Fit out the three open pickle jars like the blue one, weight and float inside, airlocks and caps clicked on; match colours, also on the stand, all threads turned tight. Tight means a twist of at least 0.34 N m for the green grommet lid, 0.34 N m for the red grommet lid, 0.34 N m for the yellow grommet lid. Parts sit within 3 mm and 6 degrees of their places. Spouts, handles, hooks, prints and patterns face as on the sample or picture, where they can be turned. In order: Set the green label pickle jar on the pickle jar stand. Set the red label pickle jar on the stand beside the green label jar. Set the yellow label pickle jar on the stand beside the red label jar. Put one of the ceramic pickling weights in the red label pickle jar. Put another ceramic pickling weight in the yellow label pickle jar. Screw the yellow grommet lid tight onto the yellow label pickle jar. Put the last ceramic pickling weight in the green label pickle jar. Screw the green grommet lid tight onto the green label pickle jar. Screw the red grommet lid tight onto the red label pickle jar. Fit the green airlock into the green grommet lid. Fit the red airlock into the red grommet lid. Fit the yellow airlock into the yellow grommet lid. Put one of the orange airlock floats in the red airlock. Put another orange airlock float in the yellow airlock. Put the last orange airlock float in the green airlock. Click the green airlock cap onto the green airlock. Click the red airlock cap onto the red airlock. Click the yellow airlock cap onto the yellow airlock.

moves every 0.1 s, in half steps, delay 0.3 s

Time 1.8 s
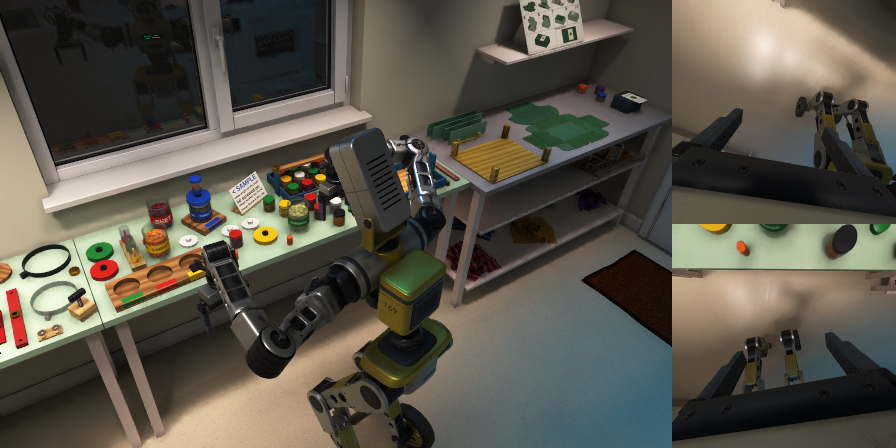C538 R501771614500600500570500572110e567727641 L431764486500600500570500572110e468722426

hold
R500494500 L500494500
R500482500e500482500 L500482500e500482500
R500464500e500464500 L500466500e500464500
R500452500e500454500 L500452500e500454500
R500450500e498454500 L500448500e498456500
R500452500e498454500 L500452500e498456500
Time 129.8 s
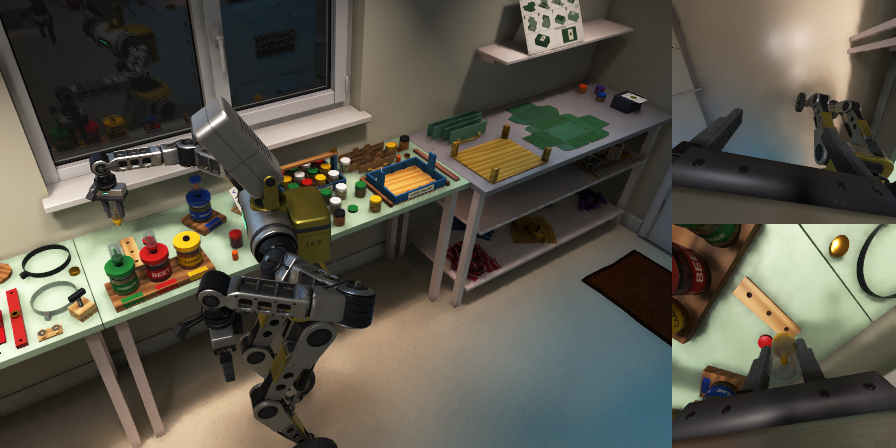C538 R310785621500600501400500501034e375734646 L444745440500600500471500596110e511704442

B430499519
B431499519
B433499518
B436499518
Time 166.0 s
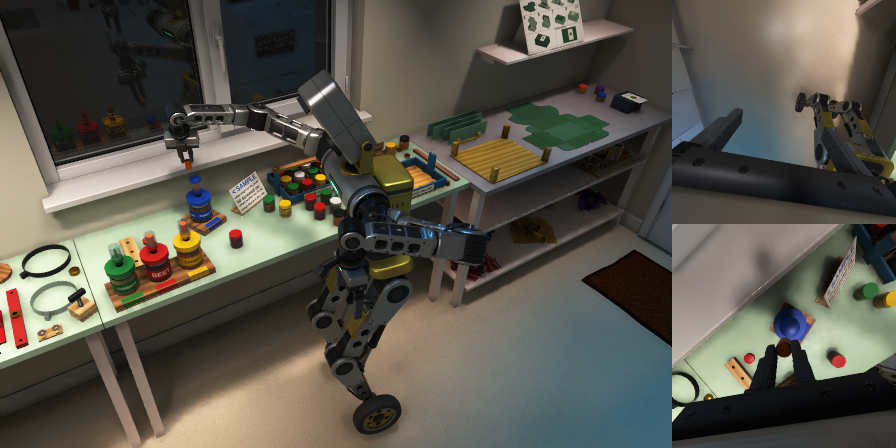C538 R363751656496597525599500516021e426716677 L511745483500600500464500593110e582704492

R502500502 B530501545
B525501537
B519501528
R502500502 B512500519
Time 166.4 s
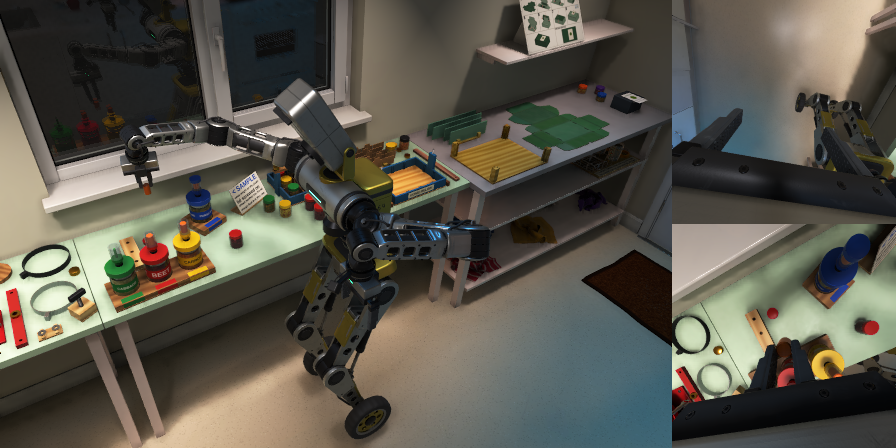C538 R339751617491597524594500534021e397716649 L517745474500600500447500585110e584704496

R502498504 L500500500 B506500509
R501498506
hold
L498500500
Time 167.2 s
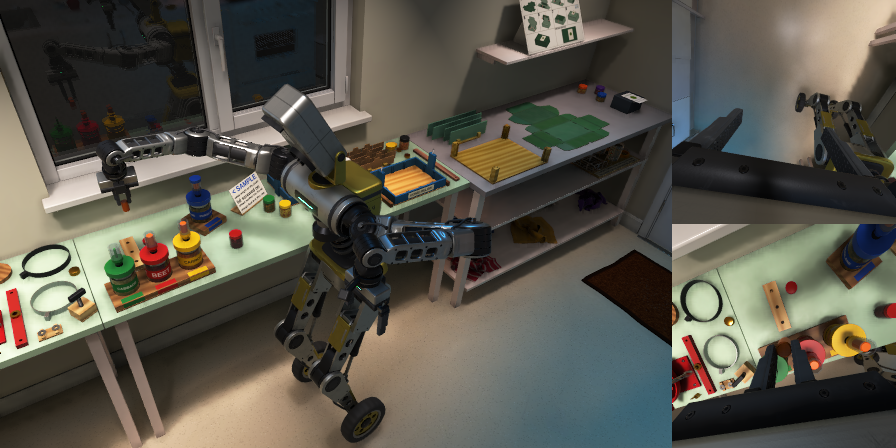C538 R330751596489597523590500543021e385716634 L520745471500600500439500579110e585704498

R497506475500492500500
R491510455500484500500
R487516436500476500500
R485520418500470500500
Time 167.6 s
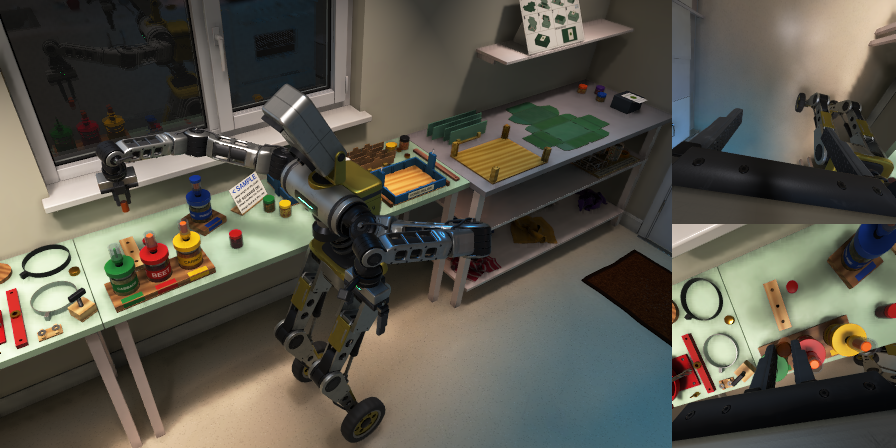C538 R330752595488597522590500545021e385716633 L520745471500600500439500579110e585704498

R484524410500468502500
R485528416500470502500
R485530432500476500500
R490530461500486500500
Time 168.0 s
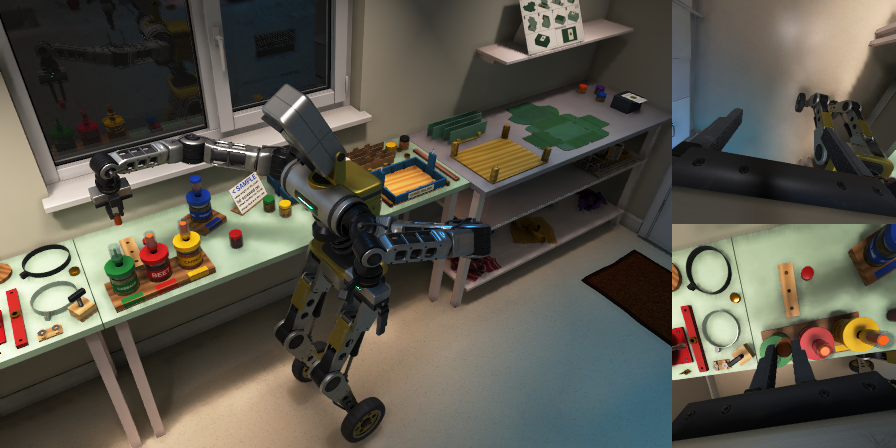C538 R327755580485597520580500560021e384716623 L520745471500600500439500579110e585704498

R498528486
R500520500
R500510502
hold
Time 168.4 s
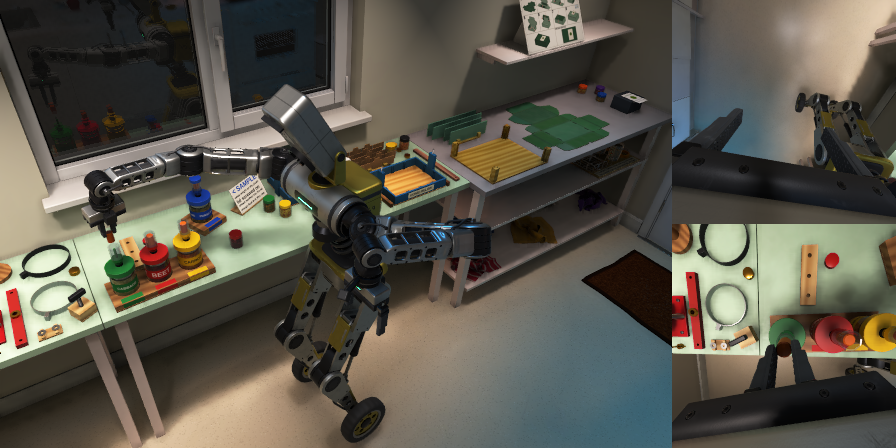C538 R325762568482597518570500571021e385719609 L520745470500600500439500579110e585704498

hold
R500500500
hold
hold
hold
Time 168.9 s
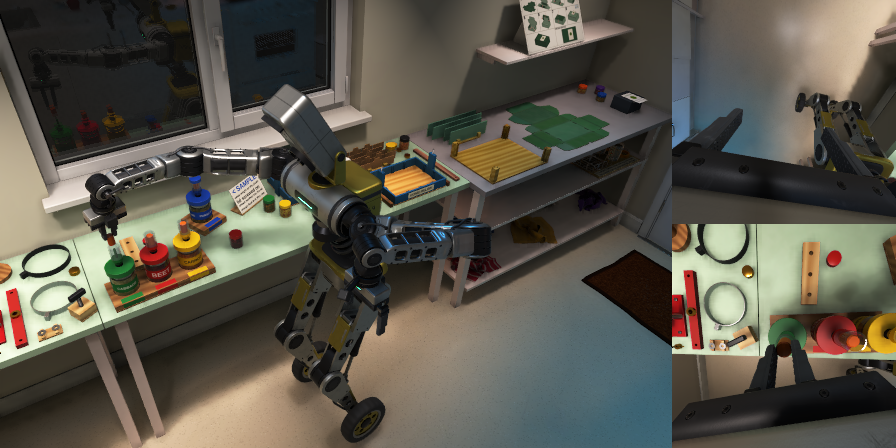C538 R325764568482597518570500571021e385720610 L520745470500600500439500579110e585704498

R502500500
hold
R502500502
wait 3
R500510498
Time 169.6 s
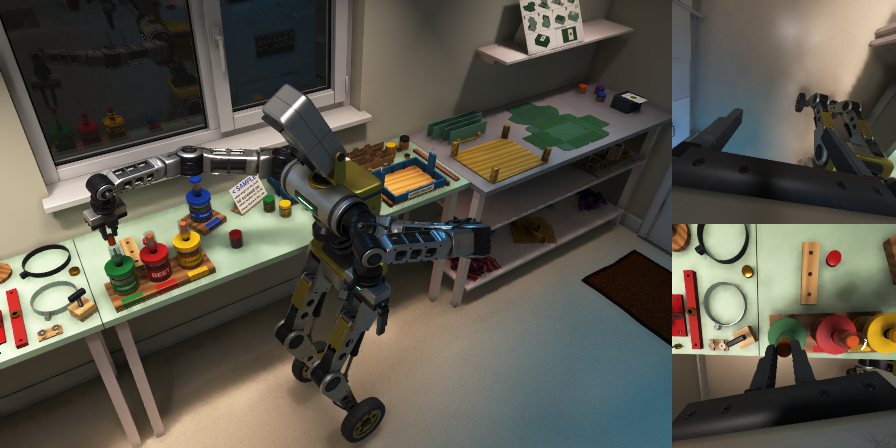C538 R325764568482597518570500571021e385720610 L520745470500600500439500579110e585704498

R502522496
R502530496
R500532498
R500532500
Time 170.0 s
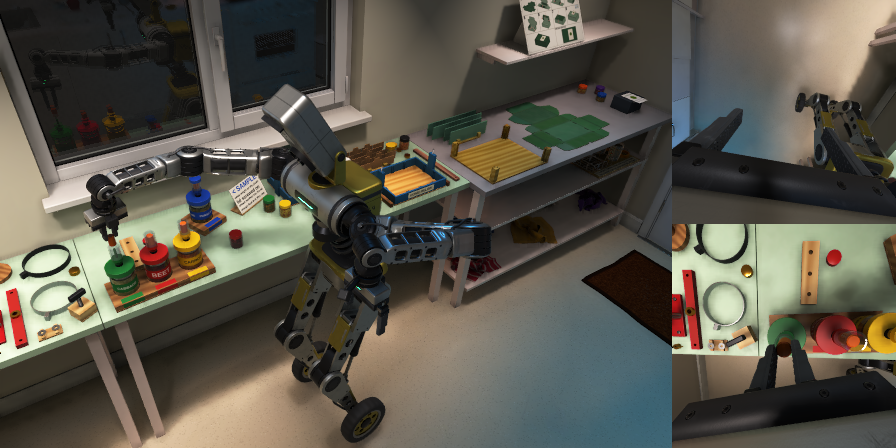C538 R325765568482597518570500571021e385720610 L520745470500600500439500579110e585704498

R500526500
R500514500
R500504500500500500521
hold
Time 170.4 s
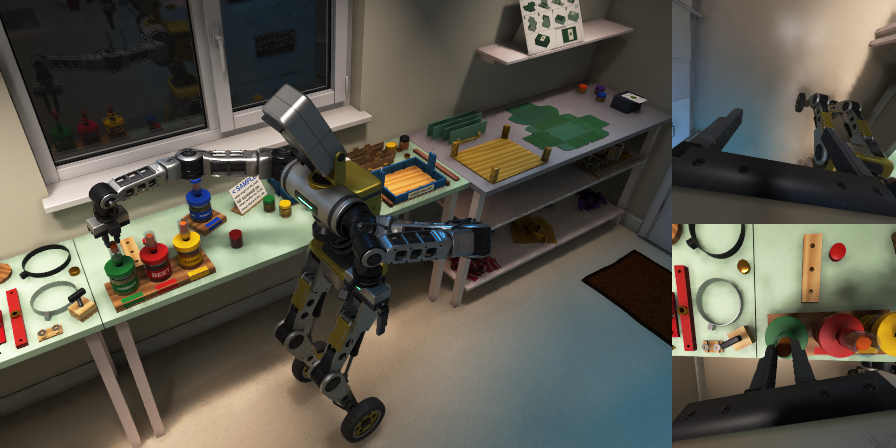C538 R325772568482597518570500571021e384723611 L520745470500600500439500579110e585704498

hold
hold
R500498500
R500490500
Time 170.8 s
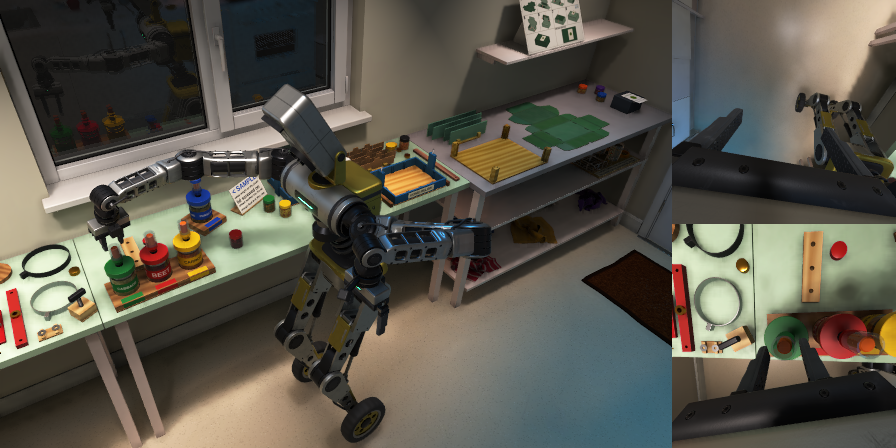C538 R325773568482597518570500571042e384724611 L520745470500600500439500579110e585704498

R500480500
R504472502496508498500
R507472509494518495500
R510474519493526493500
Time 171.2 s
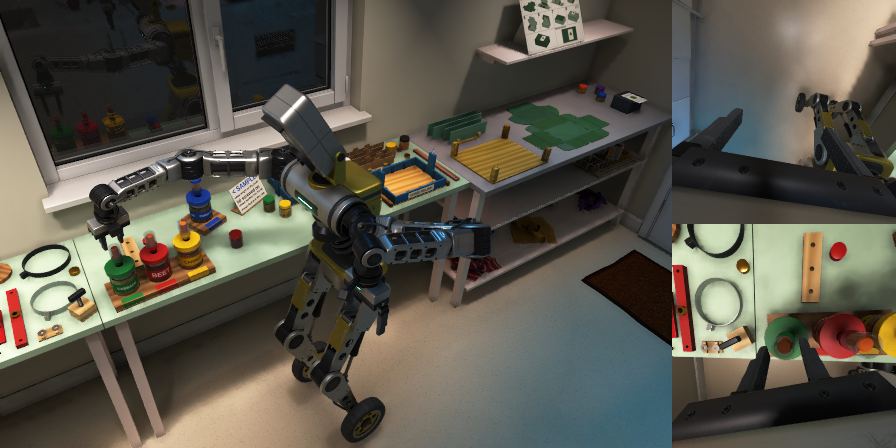C538 R325772568482597518570500571042e384724611 L520745470500600500439500579110e585704498

R513476526491528493500
R515480528491528493500
R513486528492524495500
R510492519494516495500
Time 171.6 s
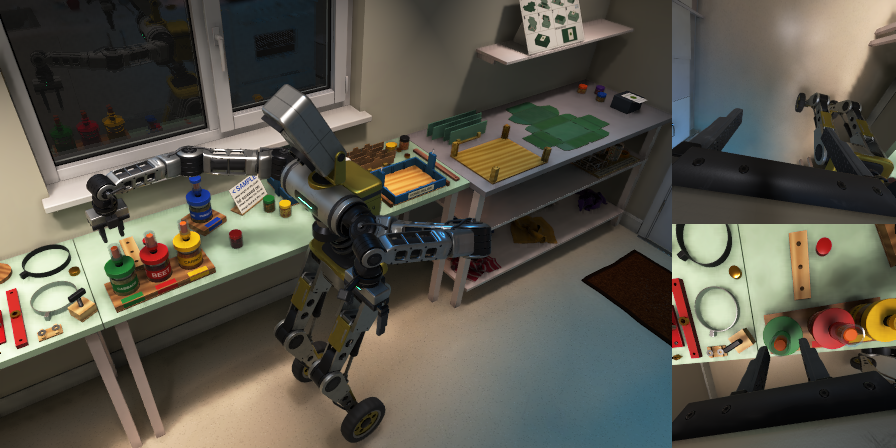C538 R327766570488598515580500560042e384721612 L520745470500600500439500579110e585704498

R505494513496510498500
hold
R502500502500502500500
hold
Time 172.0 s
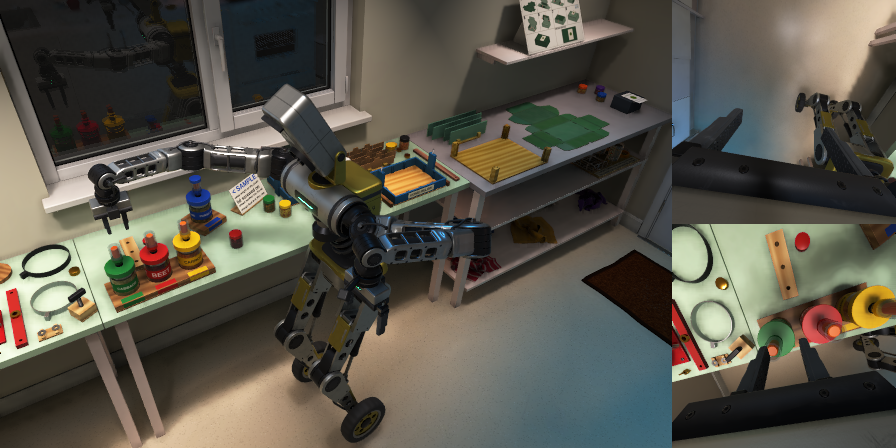C538 R330763575493599512588500548042e384721619 L520745471500600500439500579110e585704498

hold
B499500499
B496500494
B490500485
B483500473
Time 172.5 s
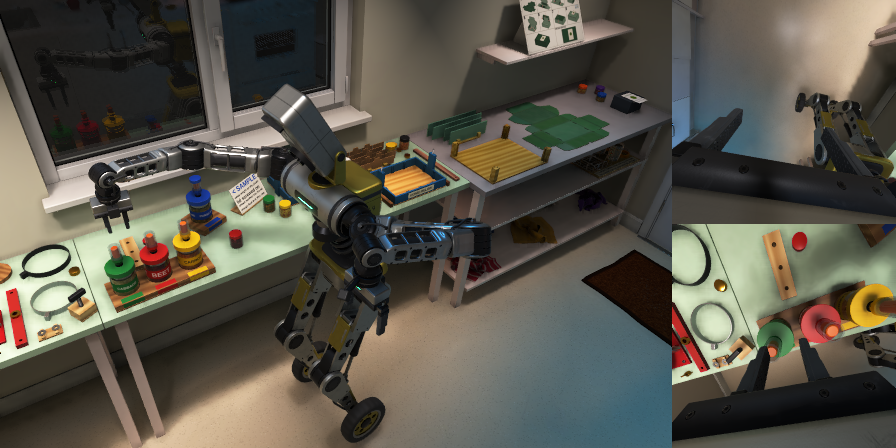C538 R330763576493599511589501546042e384721620 L520745470500600500439500580110e585704498

R502498504 L500498502 B475501462
B468502452
R502498504 B463502443
L500500500 B458502435
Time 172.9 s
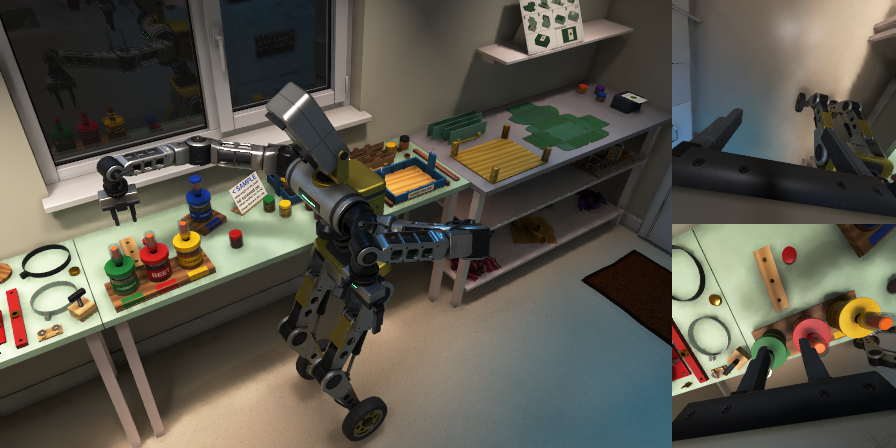C538 R334763589494599512591500541042e388721627 L517745473500600500444500583110e584704497

B454503429
B452503425
R502498500 B450504422
B449504421
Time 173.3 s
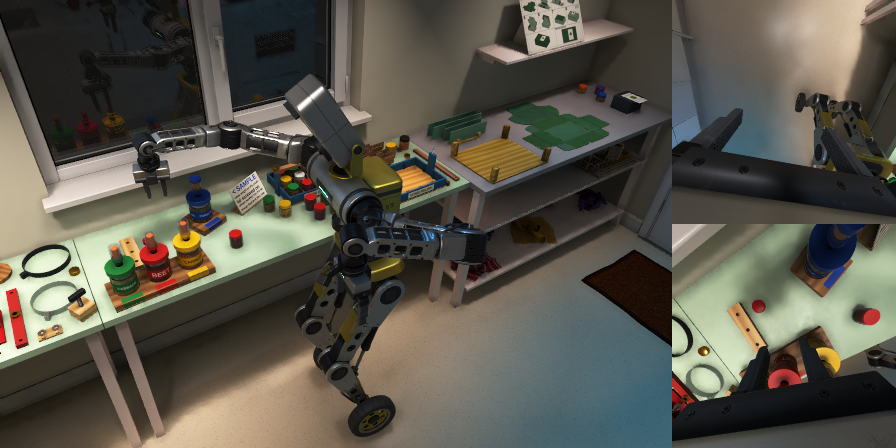C538 R351763628496599513597500524042e410721654 L510745481500600500460500591110e581704492

B449504421
B451503423
B453503427
B456503432
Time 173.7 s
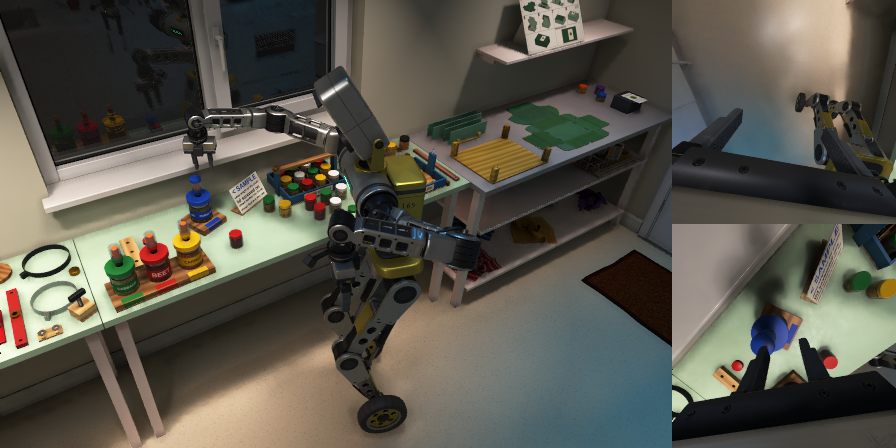C538 R384763673499599513600501501042e447721685 L504745492500600500482500598110e576704487

B461503439
R498500498 B466502448
B472501457
B479500467
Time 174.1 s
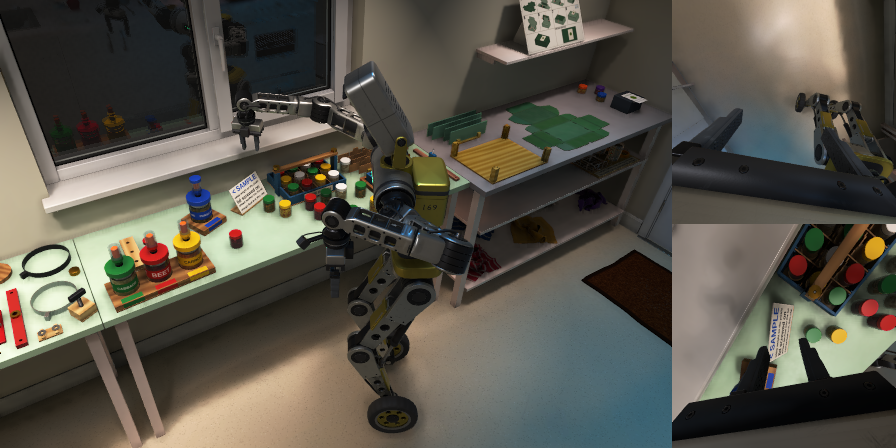C538 R422763707502599513598501480042e487721705 L502745504500600500503500600110e570704484

R498500498 L500500500 B486500478
L500502498 B494500489
R496500498
hold
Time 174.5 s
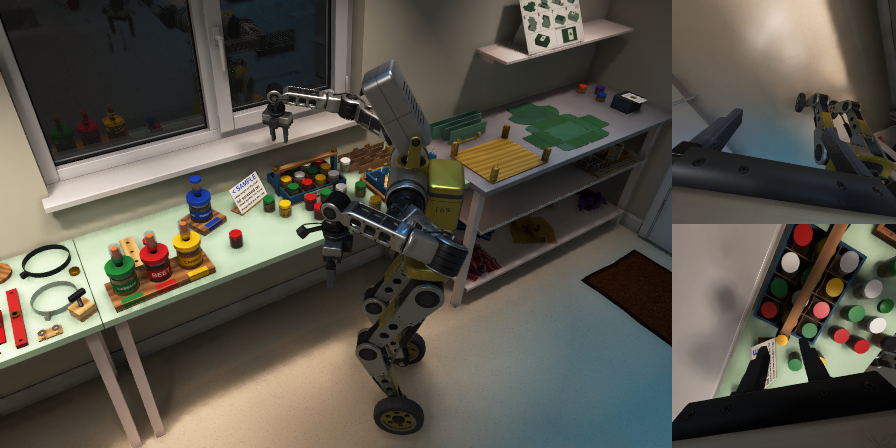C538 R447763721503599513595501468042e514721713 L501745511500600500515500599110e566704483

hold
hold
R500500500
hold
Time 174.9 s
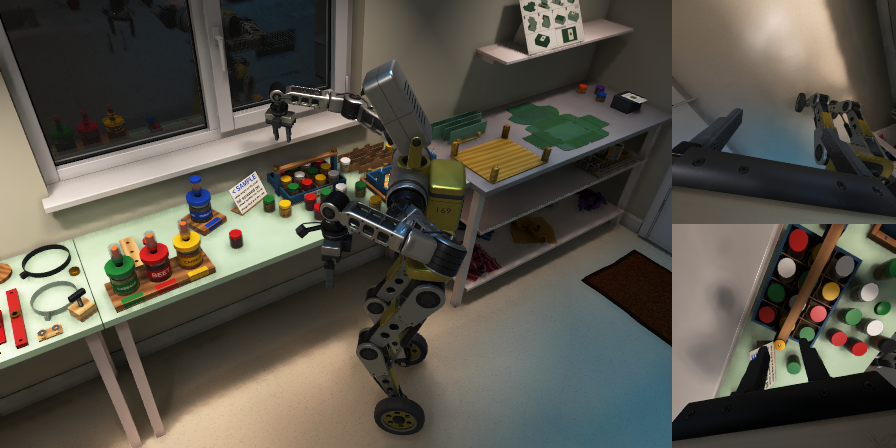C538 R448763722504599513594500467042e517721713 L501745511500600500517500599110e565704483

hold
R515510492500504500527
R532520483502510500500
R547528479502514498500
R553534474502516498500
R566542467502520498500
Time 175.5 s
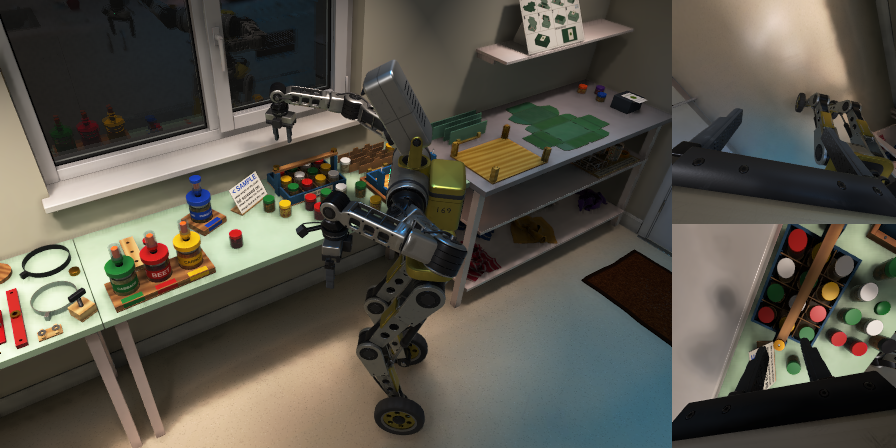C538 R449763721504599513594501466060e518721714 L501745511500600500517500599110e566704483

R577548462502522498500
R583552459502524496500
R585556457502526496500
R585556457502526496500
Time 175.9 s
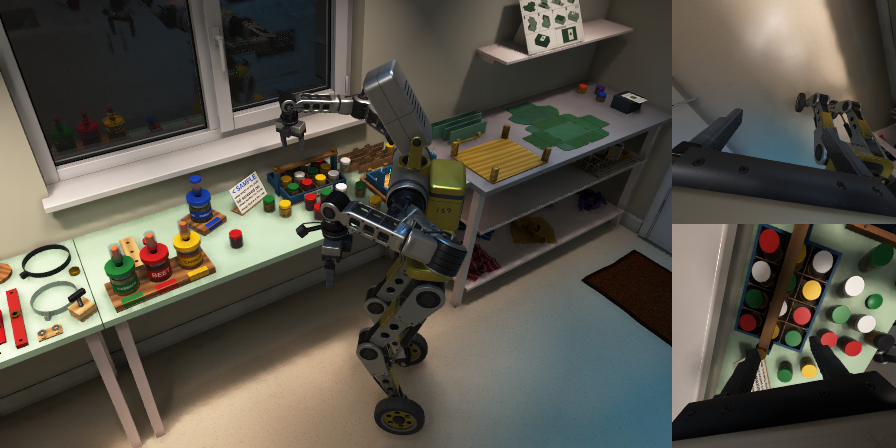C538 R460771716506599514589501455069e527725722 L501745511500600500517500599110e566704483

R585556459502524496500
R583558459502524496500
R583558459502524496500
R583558459502524496500
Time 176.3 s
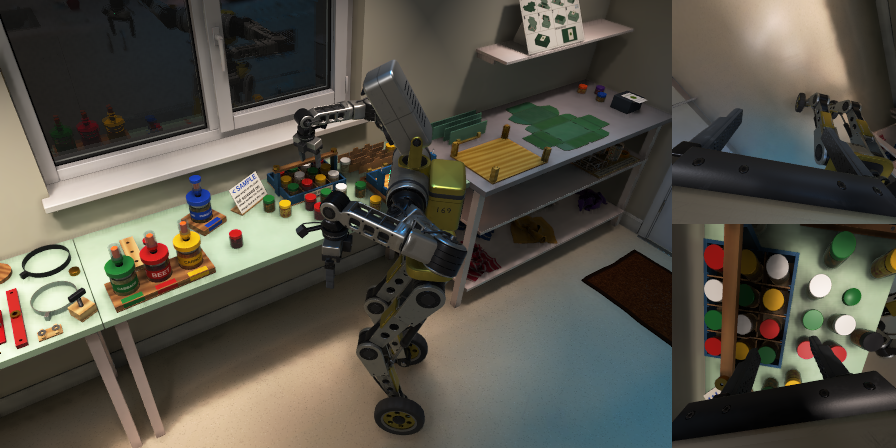C538 R479782707511598515579501439069e538730729 L501745511500600500517500599110e565704483

R583560461502524496500
R581562462502524496500e525514507
R578564464502524496500e520512504
R572564470500520496500
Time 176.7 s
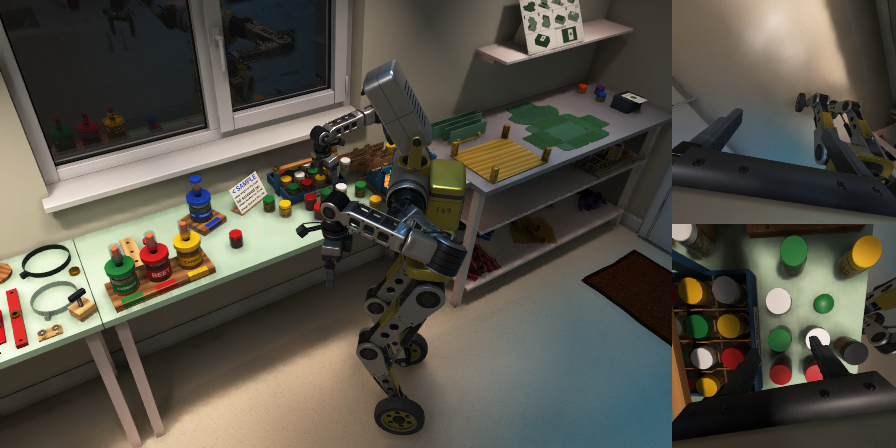C538 R497795698515598515568501426069e546734732 L501745511500600500517500599110e565704483

R559562476500516498500
R537552490
R518538500
R506522503
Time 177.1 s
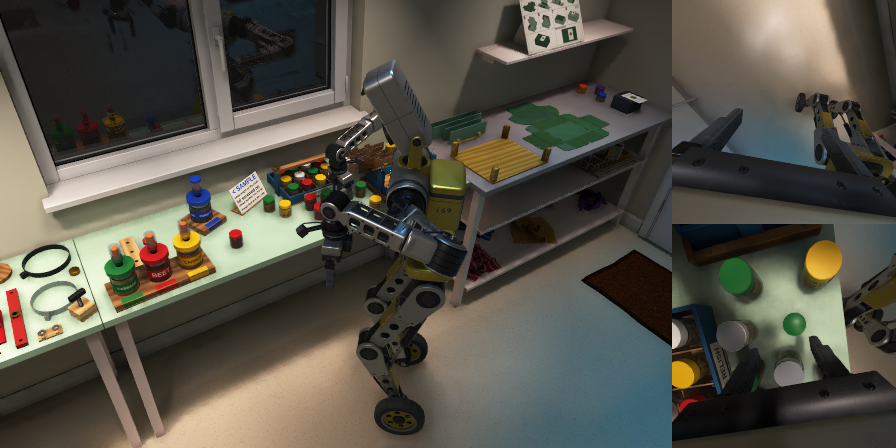C538 R513808690520597514554501416069e551738733 L501745511500600500517500599110e566704483

R502510500
hold
hold
hold
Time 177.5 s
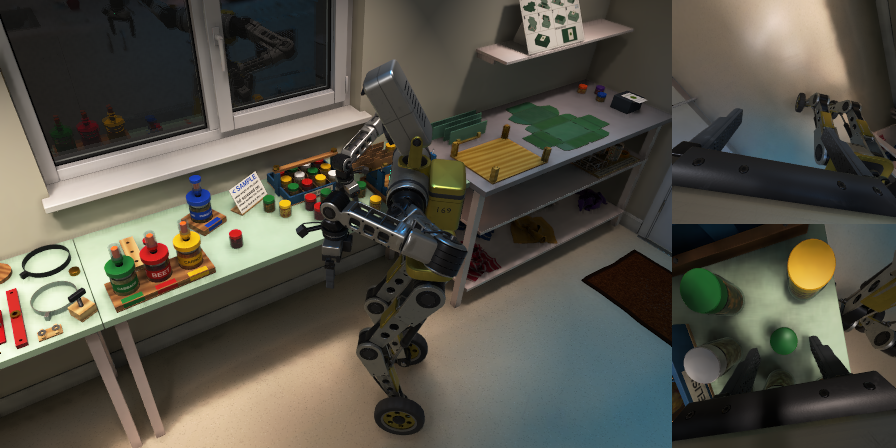C538 R519817689521597513551501414069e553740733 L501745511500600500517500599110e566704483

hold
hold
R498500502
hold
R498500500
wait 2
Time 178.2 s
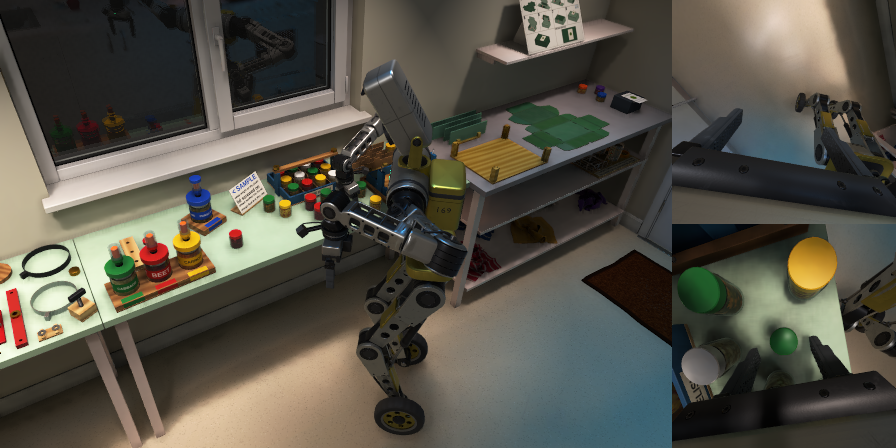C538 R519818689521597513551501414069e553740733 L501745511500600500517500599110e566704483

R502506502
R504514502
R506524505
R506528505
R506524503
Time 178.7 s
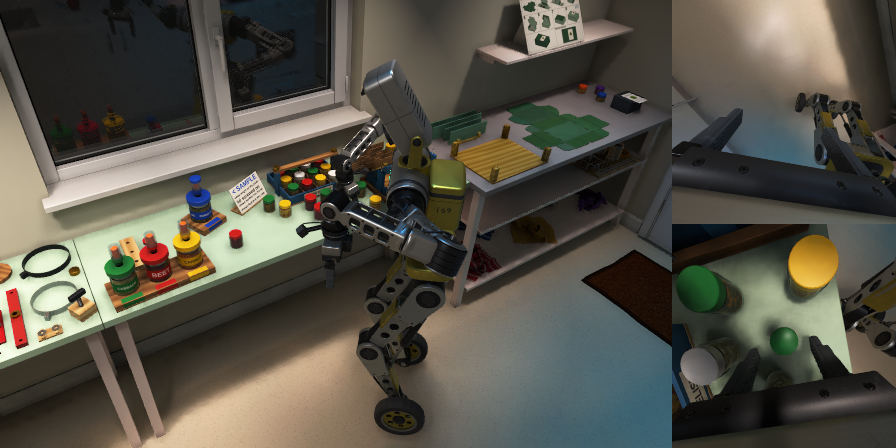C538 R519818690521597513551501414069e553741733 L501745511500600500517500599110e566704483

R504518502500502500500
hold
R500502500500500500460
R500500500500500500460
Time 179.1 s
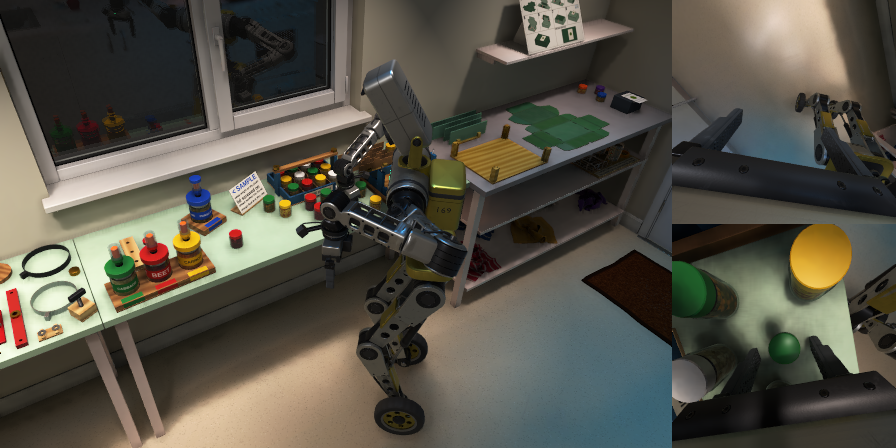C538 R520824690521597513551501414069e553742732 L501745511500600500517500599110e566704483

R500500500500500500460
R500500500500500500490
R500498500500500500490
R498488498500500500490
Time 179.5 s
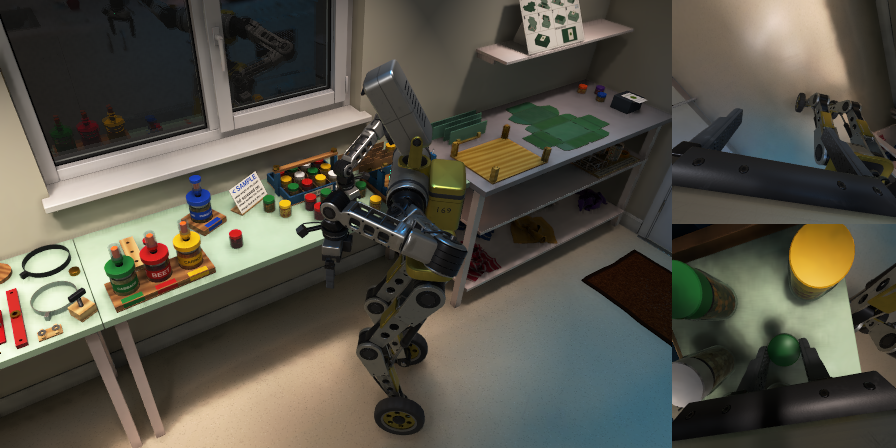C538 R520824690521597513551501414041e553743732 L501745511500600500517500599110e566704483

R494470497
R489444493
R479422488500496500500
R464416476500482498500
R446422464500464498500e433480483
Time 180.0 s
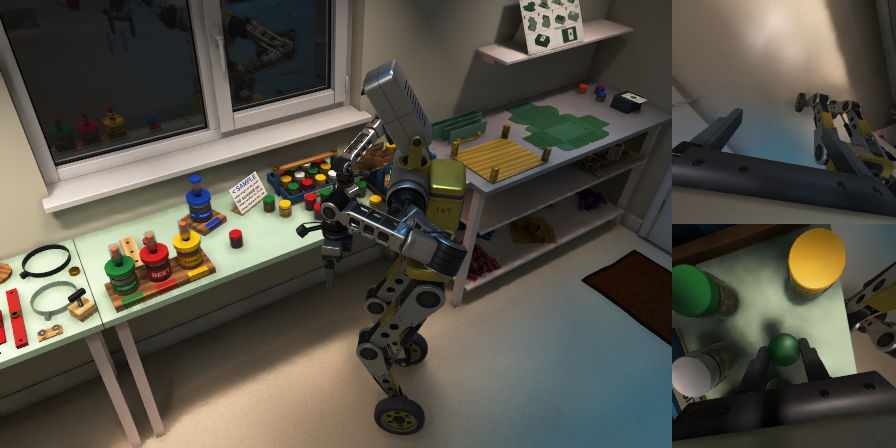C538 R519820690521597513551501414041e553742733 L501745511500600500517500599110e566704483

R427440452500442500500
R415460445500424500500
R415474445500422500500
R423480449500428500500
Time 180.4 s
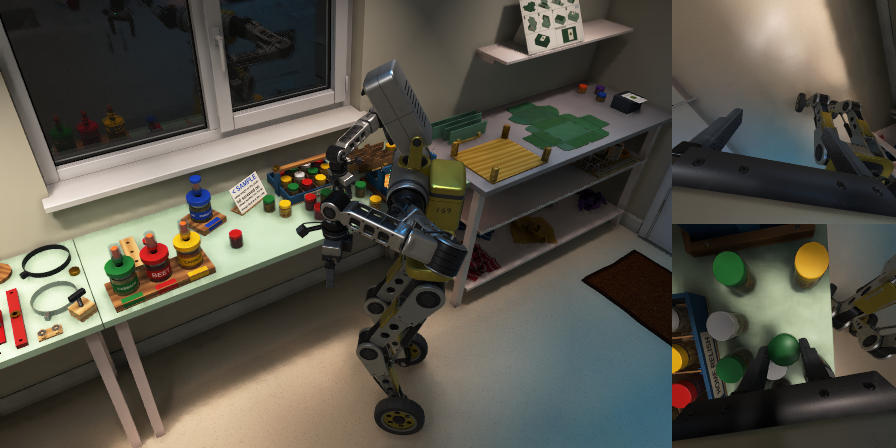C538 R510803684518597517566501425041e546738731 L501745511500600500517500599110e566704483

R444486462500448502500
R466492476500468502500
R485496490500484500500
hold
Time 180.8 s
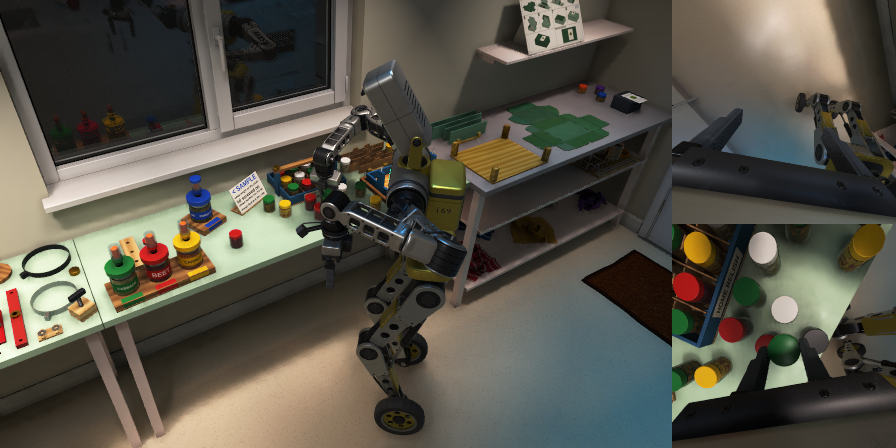C538 R493797672507597524595500470041e527736722 L501745511500600500517500599110e565704483

hold
hold
hold
hold
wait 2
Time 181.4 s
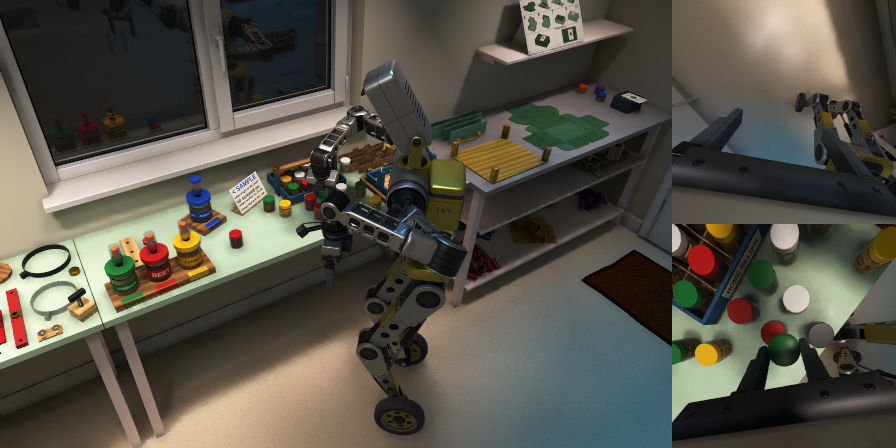C538 R490796670505597525598500480041e523736719 L501745511500600500517500599110e565704483

B502500503
B507500510
R500502500 B514500521
R498502500 B521501533
B528501544
R498500498 L500500498 B534502553
B539502561
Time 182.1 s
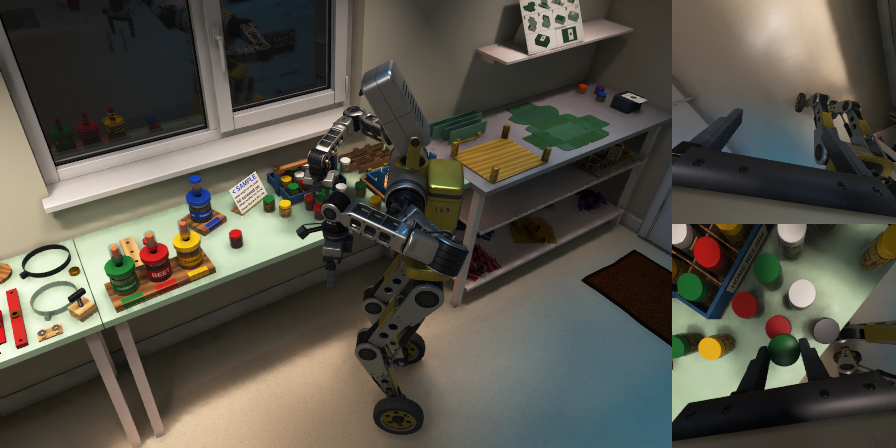C538 R485796668504597525599501483041e517736718 L501745510500600500514500599110e566704483

B543503568
L500502498 B547503573
B549503576
R498500498 B550503579
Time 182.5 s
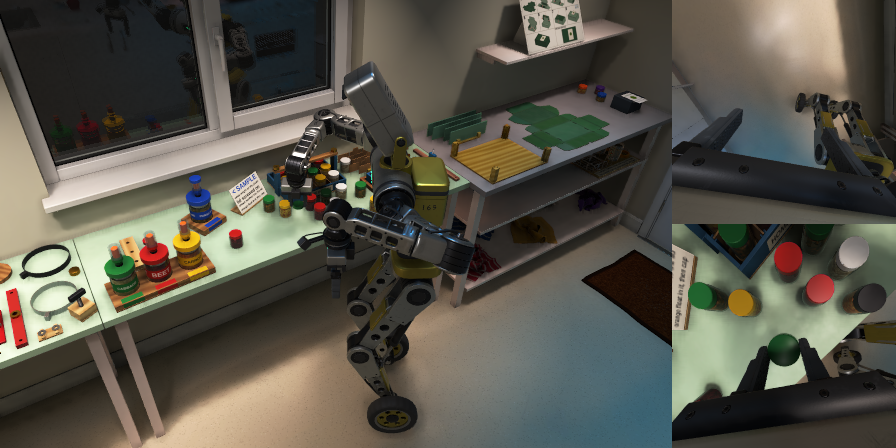C538 R463796655500597525600500498041e486736709 L502745501500600500498500600110e571704485

B550504579
L502500500 B550504578
B548504575
B545503570
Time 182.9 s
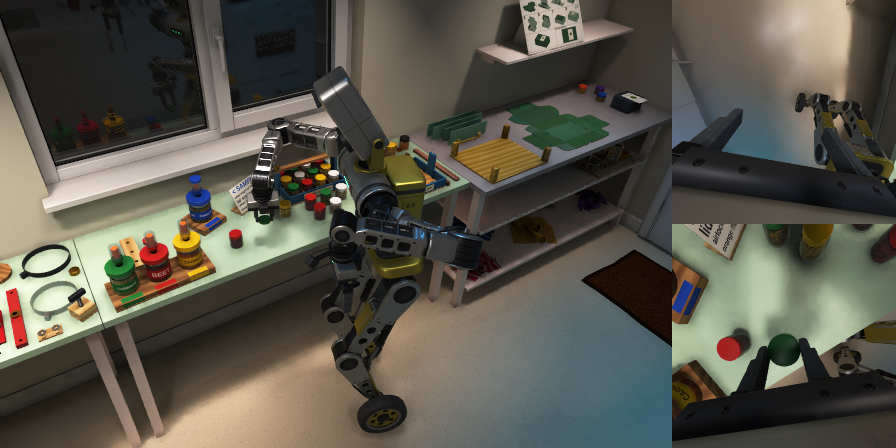C538 R433797630495597525598500521041e444736688 L507745489500600500476500597110e578704489

B540502564
L500500500 B536502556
R502500502 B530501547
B524501537
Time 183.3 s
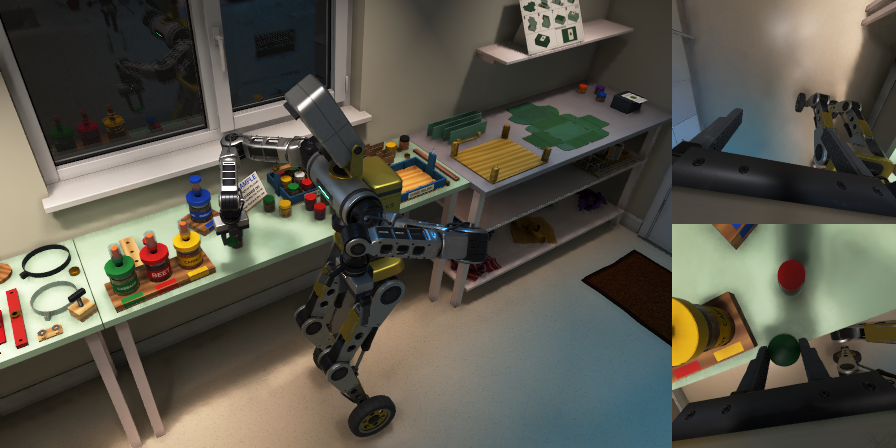C538 R410797599489597523591500542041e407736658 L513745478500600500455500589110e583704494

B517501527
B509500515
R500498502 L498500500
hold
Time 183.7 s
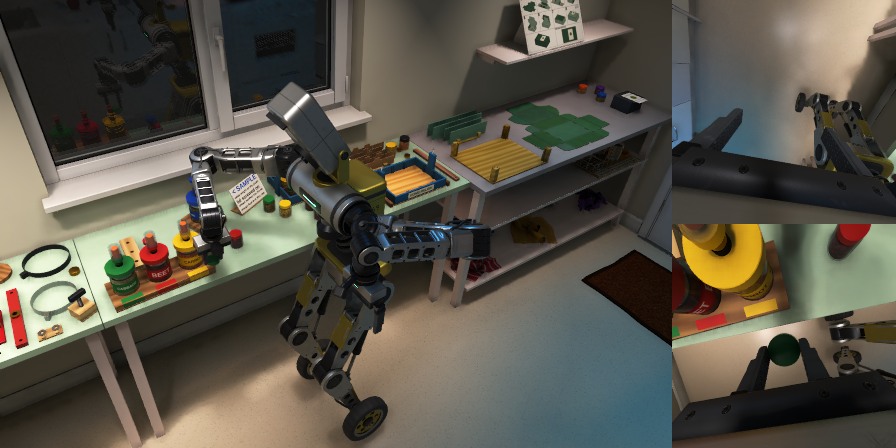C538 R399797576486597521583500555041e388736634 L519745472500600500442500581110e585704498

R500500502
hold
hold
hold
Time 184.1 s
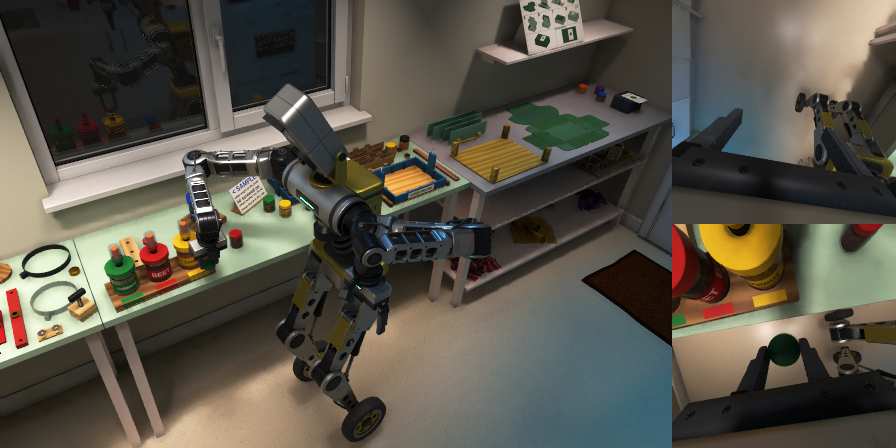C538 R397796573485597521582500557041e385736630 L520745471500600500440500580110e585704498

R498488500500498500500
R490474499500496500500
R470458499500494500500
R446448496500492500500
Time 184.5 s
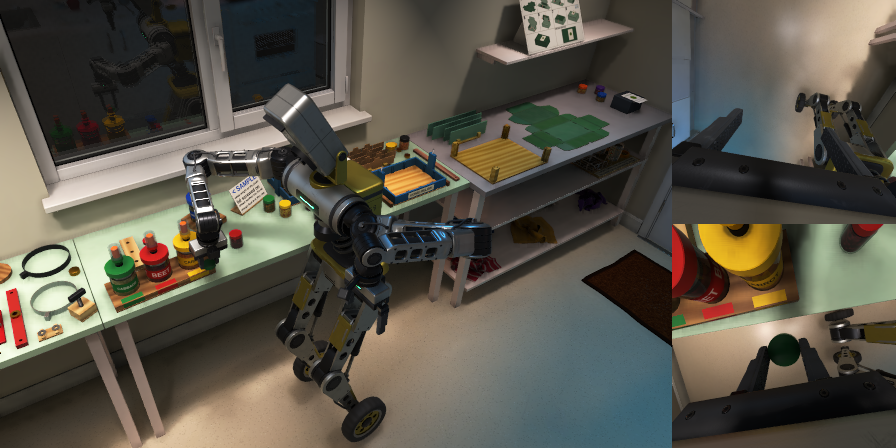C538 R397796573485597521582500557041e385736630 L520745471500600500440500580110e585704498

R424444494500488500500
R412448494500486500500
R402454495500488500500
R400460495500488502500
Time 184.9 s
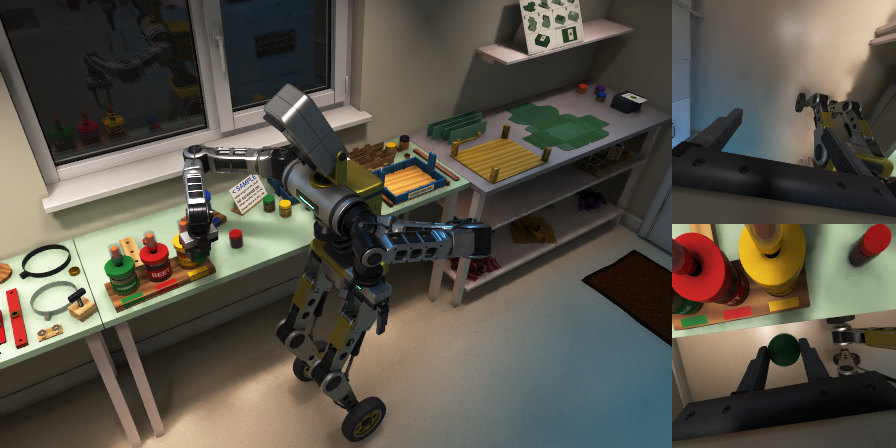C538 R389787572484597520579500562041e385732632 L520745471500600500440500580110e585704498

R398464493500488502500
R398466491500488502500
R398466493500488500500
R396468493500488502500
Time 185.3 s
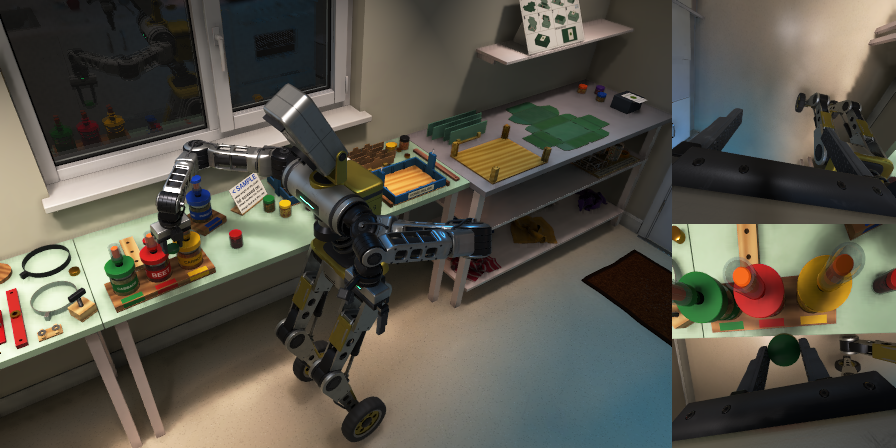C538 R368777571483597518573500569041e385728633 L520745471500600500440500580110e585704498

R396470493500488502500
R396472491500488502500
R402478491500488502500
R416488493500490502500
